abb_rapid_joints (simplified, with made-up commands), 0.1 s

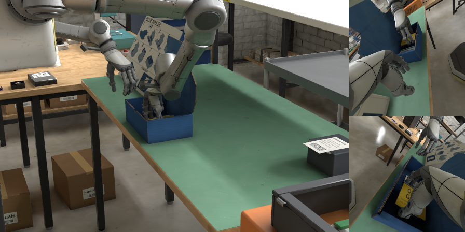R joints 83 22 -125 97 3 -8 79, 460 108 828, 0 0 -100, 0 100 0, 84, tips 11 1 134, 26 101 136, 7 101 135, -11 44 71. L joints -5 66 -16 101 -86 53 120, 426 374 864, 0 0 -100, -49 87 0, 49, tips 13 -18 134, 25 -83 135, 7 -83 135, -11 -84 131. Torso joints 810. Base. Camera -109 -1514 1477, 35 87 -35, 93 -37 -2
T_ROB_R: MoveAbsJ [83.2,21.8,-124.9,97.3,3.2,-7.8,78.6], v10, fine, tool0;
T_ROB_R: g_MoveTo 83.7;
T_ROB_R: Set_thumb [10.5,1.2,133.8];
T_ROB_R: Set_index [26.1,101.0,135.5];
T_ROB_R: Set_middle [6.9,101.2,135.3];
T_ROB_R: Set_ring [-10.6,43.7,71.3];
T_ROB_L: MoveAbsJ [-5.0,65.7,-15.6,100.5,-85.9,52.7,119.7], v10, fine, tool0;
T_ROB_L: g_MoveTo 49.0;
T_ROB_L: Set_thumb [13.2,-18.0,134.2];
T_ROB_L: Set_index [25.3,-83.0,135.2];
T_ROB_L: Set_middle [6.5,-83.2,135.5];
T_ROB_L: Set_ring [-11.4,-83.9,131.1];
Set_torso [809.6];
Set_base [0.0,0.0,0.0];

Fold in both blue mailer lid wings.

T_ROB_R: MoveAbsJ [88.3,23.6,-125.0,102.1,5.0,-8.3,80.0], v300, fine, tool0;
T_ROB_R: g_MoveTo 83.9;
T_ROB_R: Set_thumb [10.6,0.5,133.8];
T_ROB_R: Set_index [26.0,101.7,135.5];
T_ROB_R: Set_middle [6.9,101.0,135.3];
T_ROB_R: Set_ring [-10.6,43.7,71.4];
T_ROB_L: MoveAbsJ [-5.0,65.7,-15.5,100.6,-85.9,52.7,119.7], v10, fine, tool0;
T_ROB_L: g_MoveTo 49.2;
T_ROB_L: Set_thumb [13.7,-17.7,134.2];
T_ROB_L: Set_index [25.3,-83.1,135.2];
T_ROB_L: Set_middle [6.5,-83.3,135.5];
Set_base [0.0,0.1,0.0];
